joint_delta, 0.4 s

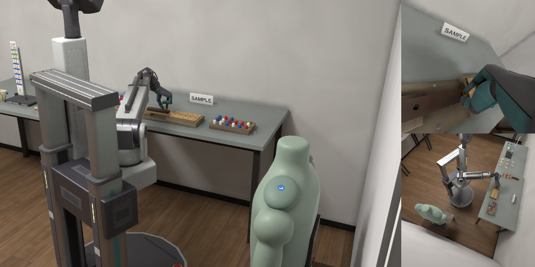R joints -41 99 94 -33 -83 65, 585 340 853, 0 0 -100, 91 -42 0, 0, tips 15 35 122, 16 59 122, 6 36 86, -8 31 78, -18 32 70. Torso joints 465. Base. Camera -931 -1347 1673, 67 62 -40, 69 -73 2

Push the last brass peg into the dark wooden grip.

R531525499510494459514t500490500i499512501m500500500r500500499l500500500 B500500500
